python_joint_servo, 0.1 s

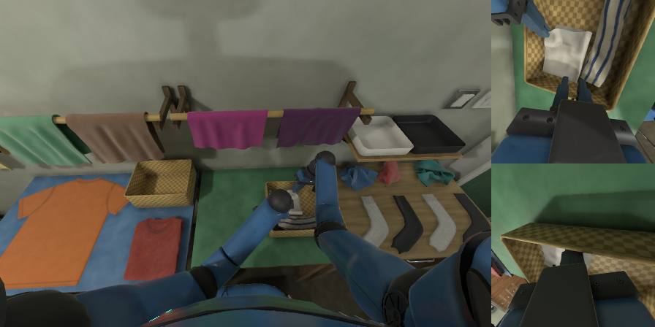R joints 15 26 67 21 -101 -19, 564 -268 831, -4 37 -93, 11 -92 -37, 2. L joints -50 16 94 -7 -87 -44, 443 -171 896, 33 -21 -92, -94 1 -34, 20. Torso joints 705. Base. Head -3 52. Camera 106 -4 1624, 62 -3 -78, -5 -100 0
right.servo_j([0.267, 0.449, 1.177, 0.359, -1.754, -0.337])
right.gripper.move(0.002)
left.servo_j([-0.866, 0.271, 1.643, -0.116, -1.522, -0.767])
left.gripper.move(0.020)
torso.move(0.705)
base.move(0.000, 0.000, 0.000)
head.move(-0.053, 0.900)

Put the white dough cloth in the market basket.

right.servo_j([0.278, 0.447, 1.163, 0.360, -1.734, -0.325])
right.gripper.move(0.004)
